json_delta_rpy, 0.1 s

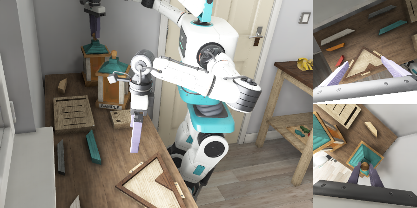R 584 -384 286, 0 0 -100, 70 -71 1, 30. L 346 499 235, 6 0 -100, 2 -100 0, 128. Base. Camera 357 1299 816, -8 -87 -49, -100 5 8

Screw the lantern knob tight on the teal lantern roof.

{"right": {"position": {"x": 0.9, "y": 0.1, "z": -0.1}, "rotation": {"roll": 0.4, "pitch": 0.1, "yaw": -11.8}, "grip": 0.00}}
